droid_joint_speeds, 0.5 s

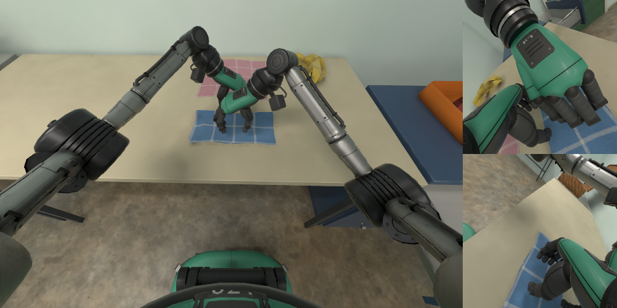R joints 54 16 -36 88 66 -90 -45, 519 -8 820, -1 -1 -100, 2 100 -1, 50, tips 15 15 124, 21 79 125, 4 79 125, -12 80 122, -28 82 109. L joints 75 9 -49 54 78 -81 -59, 611 -7 820, 0 1 -100, 1 100 1, 49, tips 15 -15 124, 21 -79 125, 4 -79 126, -13 -80 122, -28 -81 109. Torso joints 185. Base. Head 0 45. Camera 165 0 1216, 55 0 -83, 0 -100 0

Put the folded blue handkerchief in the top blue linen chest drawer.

[-0.01, 0.00, -0.01, -0.01, -0.01, 0.02, -0.01, 0.49, 0.000, 0.000, 0.000, 0.000, 0.000, 0.000, 0.000, 0.000, 0.000, 0.000, 0.000, 0.000, 0.000, 0.000, 0.000, -0.01, 0.00, 0.00, 0.00, -0.01, 0.01, -0.01, 0.49, 0.000, 0.000, 0.000, 0.000, 0.000, 0.000, 0.000, 0.000, 0.000, 0.000, 0.000, 0.000, 0.000, 0.000, 0.000, 0.000, 0.000, 0.000, 0.000, 0.00, 0.00]
